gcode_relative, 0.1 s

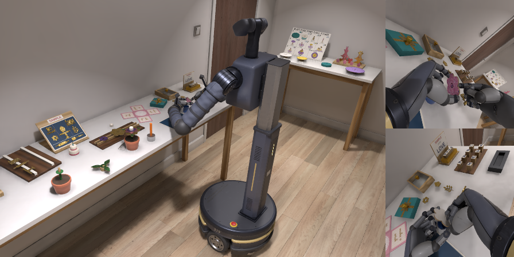R 483 -48 78, 65 43 -63, 32 -90 -29, 0, tips 21 44 81, 18 45 123, 7 44 75, -10 40 66, -22 39 59. L 497 -26 73, -25 -96 -16, -97 25 0, 36, tips 15 -10 125, 15 -76 125, 6 -45 62, -10 -43 56, -22 -42 51. Base. Camera -756 1600 1005, 52 -70 -49, -79 -61 4

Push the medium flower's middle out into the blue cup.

T1 G91 G1 X0.8 Y2.6 Z-3.1
T2 G91 G1 X0.2 Y1.4 Z-3.8 A0.0 B0.0 C0.0 S20.3
